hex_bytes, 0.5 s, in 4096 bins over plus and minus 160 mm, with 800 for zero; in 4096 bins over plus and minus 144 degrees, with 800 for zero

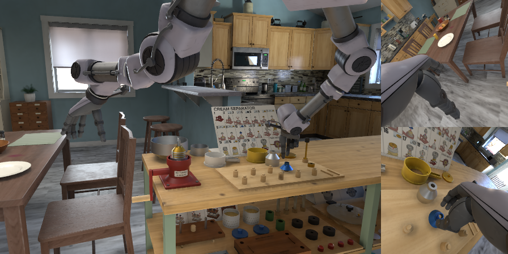R 429 348 1159, -1 100 0, 46 0 89, 34, tips 15 22 125, 23 71 126, 5 71 125, -11 40 66, -27 38 60. L -326 195 835, 0 100 0, 89 0 -46, 96, tips 15 12 123, 26 -105 124, 5 -106 125, -16 -106 122, -40 -102 103. Base. Camera 1241, 0 19 98, 100 0 0

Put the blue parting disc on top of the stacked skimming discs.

78C8578467FF7FE804A52800800800800800800800800800800800800800800800800800800800800800000800800800800800800800800800800800800800800800800800800
